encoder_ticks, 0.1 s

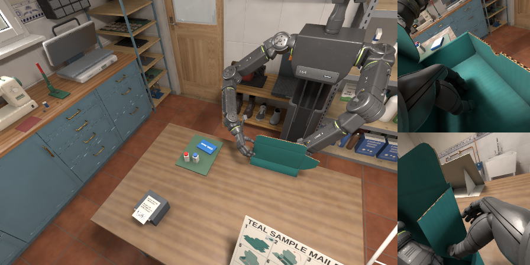R joints 37 49 -61 83 131 -26 -10, 540 -139 993, -12 87 -49, 99 14 0, 56, tips 12 0 104, 18 69 105, 4 68 105, -10 69 102, -23 71 92. L joints 82 4 -145 72 14 19 85, 437 -38 868, -22 -5 -97, -19 98 -1, 24, tips 13 -22 105, 18 -57 105, 3 -59 106, -11 -59 103, -23 -60 91. Torso joints 878. Base. Camera 1219 45 1832, -55 -43 -71, -53 84 -9
2467,2604,1359,2992,3542,1750,1929,56,12,0,104,18,69,105,4,68,105,-10,69,102,-23,71,92,2981,2091,397,2863,2209,2262,3014,24,13,-22,105,18,-57,105,3,-59,106,-11,-59,103,-23,-60,91,878,0,0,2048

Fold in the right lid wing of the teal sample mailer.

2464,2636,1382,2966,3567,1694,1886,42,13,14,105,18,64,105,4,66,105,-10,67,102,-23,68,92,3036,2139,425,3040,2197,2052,2978,36,13,-16,105,18,-63,105,3,-66,106,-12,-77,103,-23,-65,91,877,0,0,2048
